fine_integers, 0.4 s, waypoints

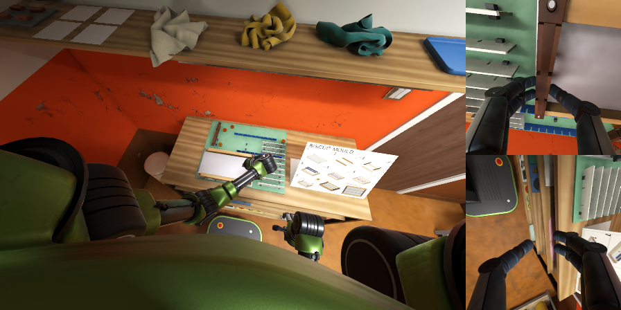R 187 -222 959, 38 0 -93, 93 0 38, 31, tips 0 -25 145, 12 24 147, -12 24 147. L 477 -36 871, 29 -6 -96, 0 100 -6, 14, tips 0 14 145, 12 -17 146, -12 -17 146. Base. Camera 94 10 1743, 45 8 -89, 18 -98 0
18721,-22245,95878,20065,20105,3942,3102,0,-2460,14517,1152,2351,14677,-1151,2352,14677,47654,-3584,87088,-60,28456,-843,1407,0,1443,14479,1151,-1670,14595,-1151,-1678,14593,0,0,0

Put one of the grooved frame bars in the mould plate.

18700,-22191,95918,20077,20088,4044,3118,0,-2487,14523,1152,2386,14686,-1151,2386,14686,47617,-3648,86819,-61,28443,-844,1,0,-464,13573,1151,92,13891,-1152,79,13840,-49,-64,-3
